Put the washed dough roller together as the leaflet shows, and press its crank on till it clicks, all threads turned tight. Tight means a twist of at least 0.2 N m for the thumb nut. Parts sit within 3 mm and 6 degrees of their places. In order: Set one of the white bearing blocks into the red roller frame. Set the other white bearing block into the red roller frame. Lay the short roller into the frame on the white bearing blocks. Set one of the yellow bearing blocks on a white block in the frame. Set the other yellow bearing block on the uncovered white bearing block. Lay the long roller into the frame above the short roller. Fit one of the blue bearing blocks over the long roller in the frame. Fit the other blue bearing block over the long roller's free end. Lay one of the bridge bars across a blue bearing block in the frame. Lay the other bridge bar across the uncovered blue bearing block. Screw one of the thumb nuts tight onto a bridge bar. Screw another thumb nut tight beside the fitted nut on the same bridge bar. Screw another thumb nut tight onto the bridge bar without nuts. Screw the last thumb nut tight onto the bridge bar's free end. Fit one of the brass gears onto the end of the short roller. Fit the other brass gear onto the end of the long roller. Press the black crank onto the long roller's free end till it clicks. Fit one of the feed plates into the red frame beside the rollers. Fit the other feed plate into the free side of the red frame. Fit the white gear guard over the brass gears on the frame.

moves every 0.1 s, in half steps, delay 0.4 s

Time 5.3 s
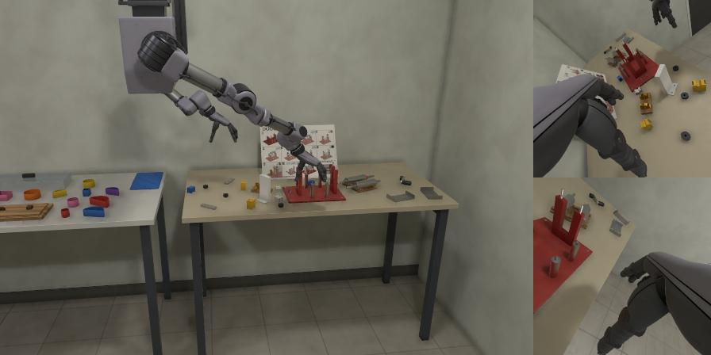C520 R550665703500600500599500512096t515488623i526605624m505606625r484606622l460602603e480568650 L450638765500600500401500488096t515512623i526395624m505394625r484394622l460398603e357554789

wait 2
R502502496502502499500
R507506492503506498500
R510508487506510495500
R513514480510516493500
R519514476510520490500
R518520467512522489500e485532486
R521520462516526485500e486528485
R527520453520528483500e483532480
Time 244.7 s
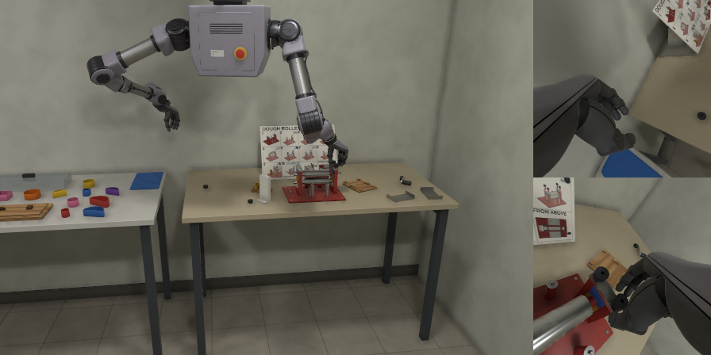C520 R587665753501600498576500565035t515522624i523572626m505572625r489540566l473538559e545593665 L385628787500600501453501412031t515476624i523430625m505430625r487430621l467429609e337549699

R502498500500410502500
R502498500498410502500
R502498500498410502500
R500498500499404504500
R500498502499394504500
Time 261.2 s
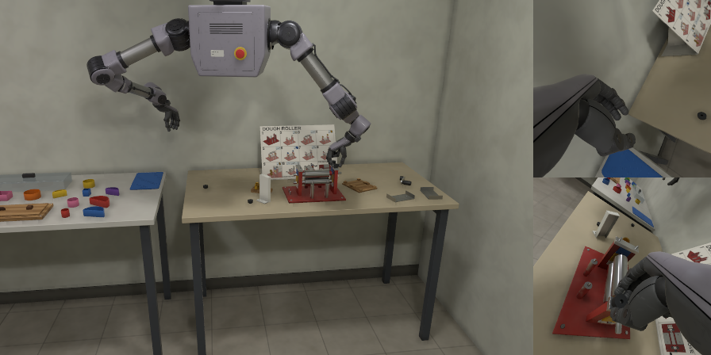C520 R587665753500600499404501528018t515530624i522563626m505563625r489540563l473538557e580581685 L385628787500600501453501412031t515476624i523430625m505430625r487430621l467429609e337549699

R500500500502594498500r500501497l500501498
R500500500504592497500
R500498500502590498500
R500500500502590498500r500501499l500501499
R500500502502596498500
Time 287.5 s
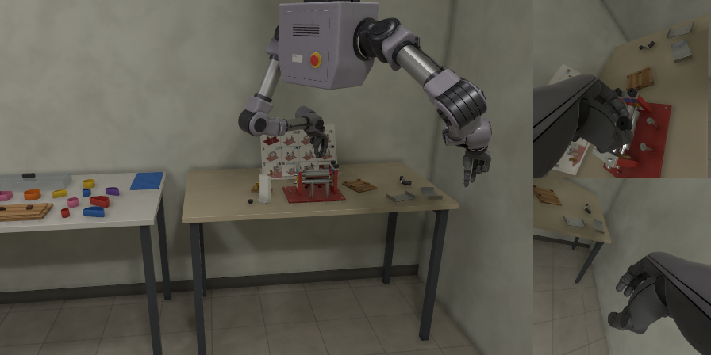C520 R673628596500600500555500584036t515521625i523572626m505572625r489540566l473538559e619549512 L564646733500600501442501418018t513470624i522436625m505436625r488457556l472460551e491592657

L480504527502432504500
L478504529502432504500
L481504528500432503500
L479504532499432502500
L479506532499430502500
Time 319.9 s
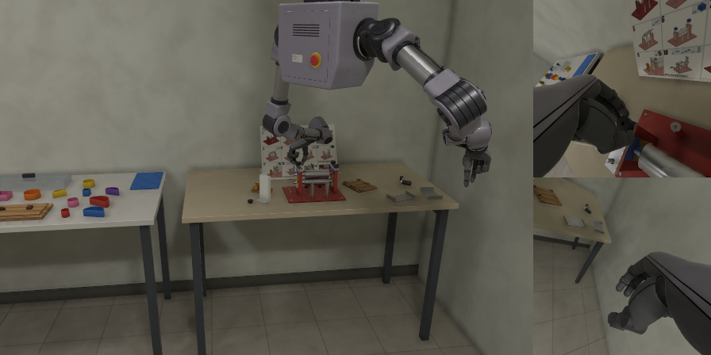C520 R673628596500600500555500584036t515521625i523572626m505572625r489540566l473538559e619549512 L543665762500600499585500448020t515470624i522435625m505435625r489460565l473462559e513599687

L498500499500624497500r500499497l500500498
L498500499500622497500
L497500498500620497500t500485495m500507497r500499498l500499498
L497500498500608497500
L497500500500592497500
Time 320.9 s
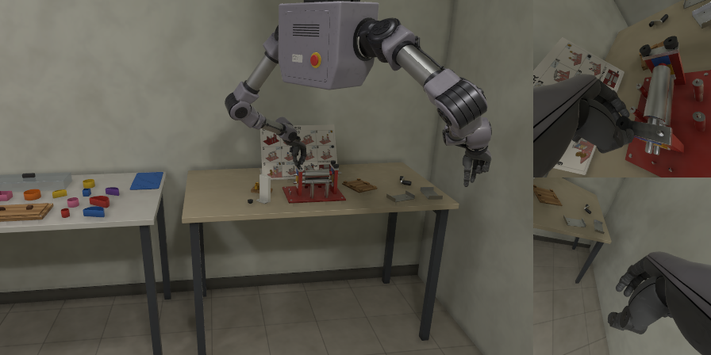C520 R673628596500600500555500584036t515521625i523572626m505572625r489540566l473538559e619549512 L542665761499600500427499431018t515469624i522436625m505436625r488459557l473461553e473582693

L499498502498594499500
L499500502497606500500
L500500503497616500500
L500500503497620500500
L500500503499624502500
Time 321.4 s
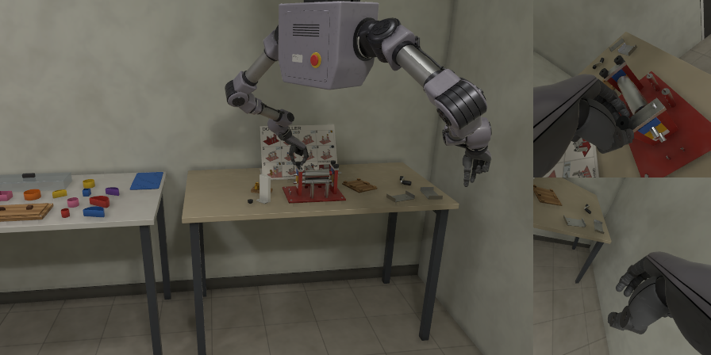C520 R673628596500600500555500584036t515521625i523572626m505572625r489540566l473538559e619549512 L542665761500600501400500500018t515470624i522436625m505436624r488458556l472461551e473573712

L502500501499620502500
L502500501499618502500
L502498501499602502500
L503498500498578503500
L503500500499544504500
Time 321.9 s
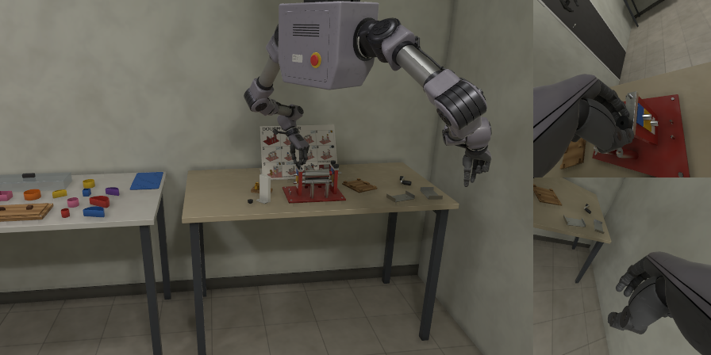C520 R673628596500600500555500584036t515521625i523572626m505572625r489540566l473538559e619549512 L541665762501600501446500584018t515469624i522436625m505436625r488458556l472461551e496582721

L501500498500518503500
hold
Lt500487497i500507498m500506498r500499499l500499500
Lt499492498i500504499m500504499
Lt500496499i500502499m500502499
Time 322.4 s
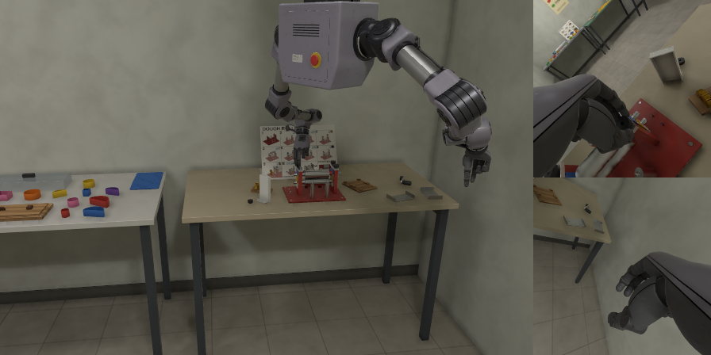C520 R673628596500600500555500584036t515521625i523572626m505572625r489540566l473538559e619549512 L542665762501600500519500598018t515469624i522436625m505436625r488458556l472461551e516588720

L500500500500498500500t500499500i500499500m500499500r500501501l500501500
L500500500500494500500t500500499
L500500500500486500500i500499500m500499500
L500500500500464500500t500501500i500499500m500499500
L500500500500436500500t500502500i500498500m500498500
L498500499500408500500t500506500i501494500m500495500r500501502l500500502
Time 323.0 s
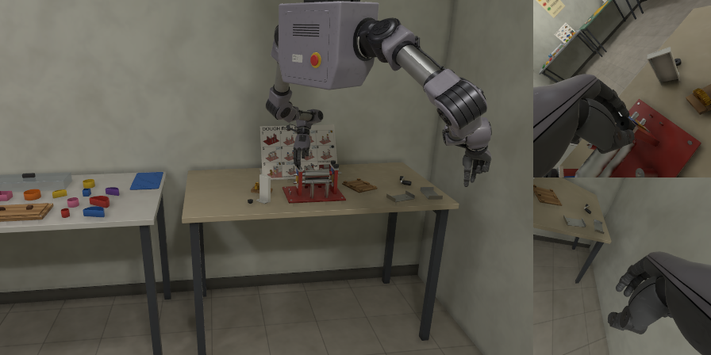C520 R673628596500600500555500584036t515521625i523572626m505572625r489540566l473538559e619549512 L542665762501600500521500598020t515471624i522436625m505435625r488457556l472460551e516588720

L497500498498388499500t500505500m500495500r500501505l500501504
L497500498498378499500r500501505l501502505
L500498497498376499500r500501506l500501505
L502498497500376497500l500500504
L501500498501376498500r500501503l500500503
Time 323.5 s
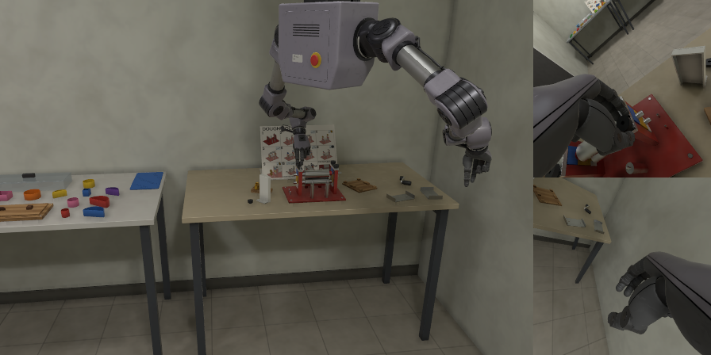C520 R673628596500600500555500584036t515521625i523572626m505572625r489540566l473538559e619549512 L542666762500600501478499598027t515474624i522432625m505432625r488458557l472461551e507585722

L500500497501384498500
L502500497502400497500r500500501
L504500498502410497500
L503500500502414497500
L503498500501414498500m500499500
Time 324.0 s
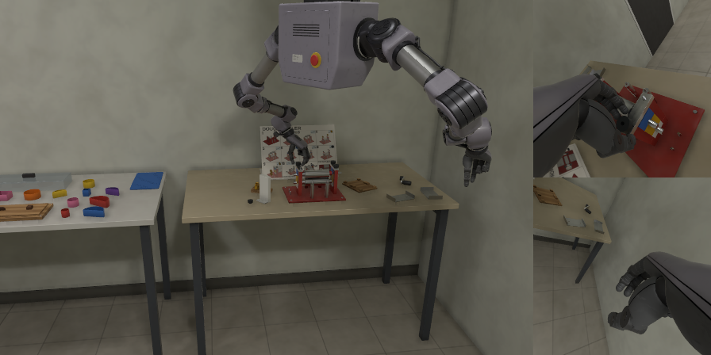C520 R673628596500600500555500584036t515521625i523572626m505572625r489540566l473538559e620549512 L542666761498600499404498527034t515478624i523428625m505429625r489460565l473462559e478575716

L503498500503416500500
L503500500503412500500
L503502500503408500500
L504500501503400500500
L503500502503388502500
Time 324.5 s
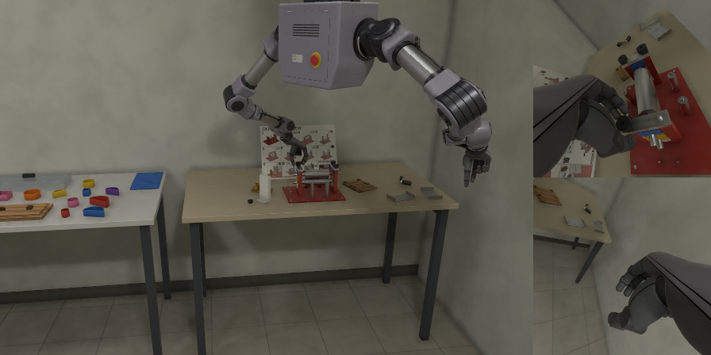C520 R673628596500600500555500584036t515521625i523572626m505572625r489540566l473538559e619549512 L542665761500600498414499449034t515478624i523428625m505428625r489460566l473462559e471578699

L503500502503378502500
L503500502500374503500
L502498504500374503500
L502498504500374503500
L502498501500384503500
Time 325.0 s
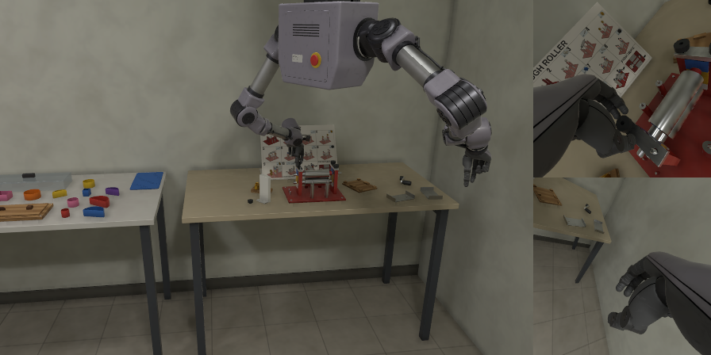C520 R673628596500600500555500584036t515521625i523572626m505572625r489540566l473538559e619549512 L542665761501600498481499402034t515478624i523428625m505428625r489460566l473462559e482589683

L500498500499408504500
L499498502499436504500
L500500500499468504500
L500500500
hold
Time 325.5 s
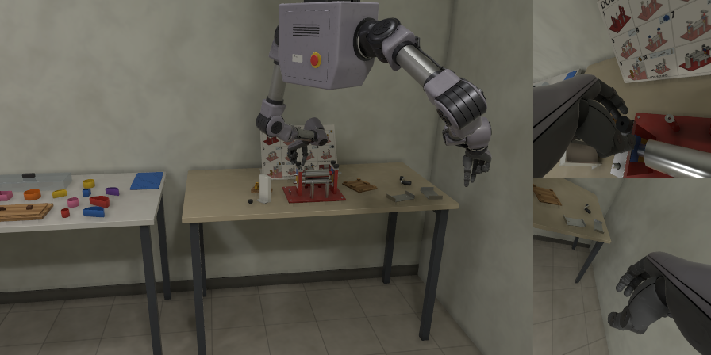C520 R673628596500600500555500584036t515521625i523572626m505572625r489540566l473538559e619549512 L543666762502600500577498437034t515478624i523428625m505428625r489460566l473462559e509599685

hold
hold
hold
Lt500497500i500504500m500504500
L500500500500502500500t500493500i499507500m500507500
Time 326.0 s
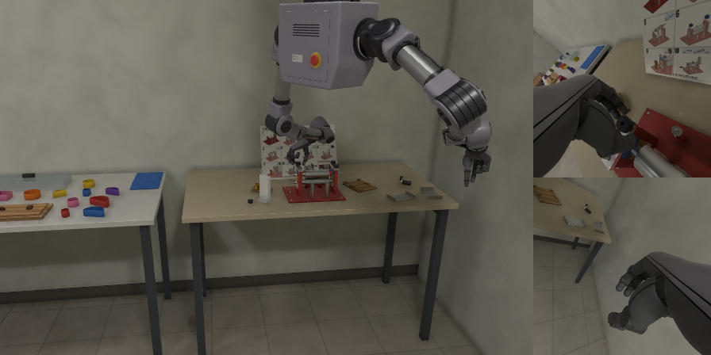C520 R673628596500600500555500584036t515521625i523572626m505572625r489540566l473538559e619549512 L542665762500600500592500462034t515478624i523428625m505428625r489460566l473462559e516599690

Lt500491500i499510500m500510500
L500500500500504500500t500497500i500502500m500502500
L500500500501506498500t502484495i499508497m500507497r500500498l500500498
L500500500501514498500t504469487i499515494m500514493r500500497
L500500500500526500500t505461480i498521492m500519491r500500497l500500497
L500498500500550500500m500518491r500500497
L500498500500574500500t505461480i498522491m500520490r500500497l500500498
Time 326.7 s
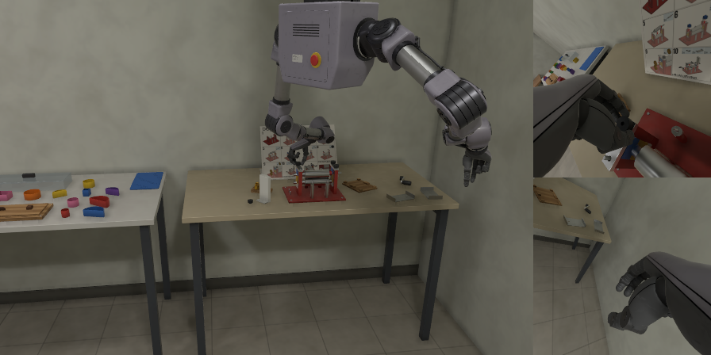C520 R673628596500600500555500584036t515521625i523572626m505572625r489540566l473538559e619549512 L542665762500600500592500460021t515471624i522435626m505435625r489460566l473462559e515599689

L498498499500598500500t505462481m500520491r500500497l500500498
L498500499501612498500t505464482i498520492m500519492r500499497l500500498
L498500499501622498500t505466484i499518493m500517492r500499497l500499498
L498500499501624498500t504469486i499516494m500515493l500499498
L498500499500624497500t504471488i499515495m500514494r500499498l500499498
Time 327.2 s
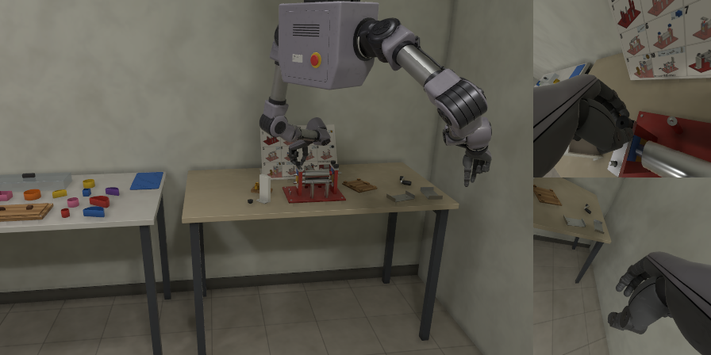C520 R673628596500600500555500584036t515521625i523572626m505572625r489540566l473538559e619549512 L543665762500600500573500432016t515468623i522437625m505436624r489460561l473462556e508599684

L498500499500622497500t503473489i499514495m500513494
L497500500500608497500m500513495r500499499l500499499
L499498502500596497500t503474490i499513496m500512495r500499499l500499499
L499500502500588497500t503475490l500499499
L499500502498584499500
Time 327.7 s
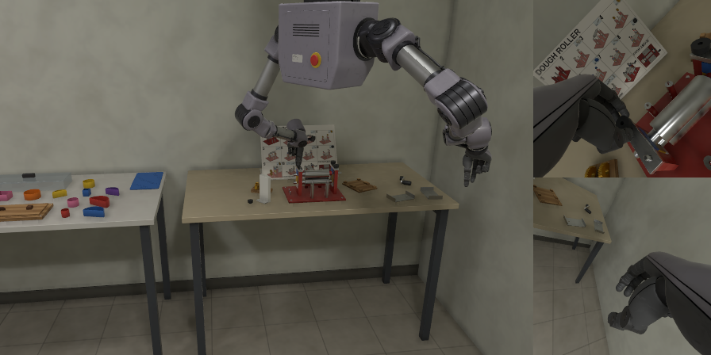C520 R673628596500600500555500584036t515521625i523572626m505572625r489540566l473538559e619549512 L542666761500600500478499402016t515469623i522437625m505437624r488459557l473461552e483590683

L499500502500582500500
L499500502500582500500t502474490i499514495
L499500502498588499500
L500500500497592500500
L499498502497600500500
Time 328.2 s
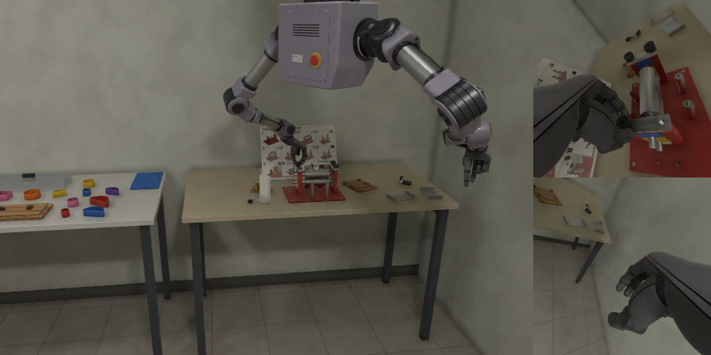C520 R673628596500600500555500584036t515521625i523572626m505572625r489540566l473538559e619549512 L542666761500600500412500452017t516469623i522437625m505437625r488457555l472460551e471578699

L500500503497612500500
L500500503498622499500
L500500503498624499500
L500500503499624502500
L502500501498624503500
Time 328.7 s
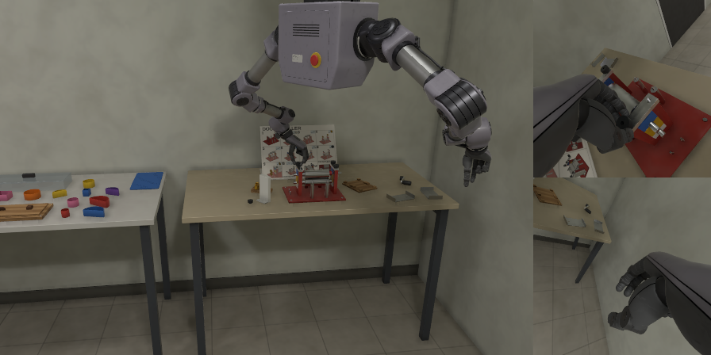C520 R673628596500600500555500584036t515521625i523572626m505572625r489540566l473538559e619549512 L542666761500600501404499528017t515469623i522437625m505437625r488457555l472460551e477574716

L502498501498608503500
L502498501498586503500
L500498500500554503500
Lt499474489i499516494m500513494
L498498499500508503500
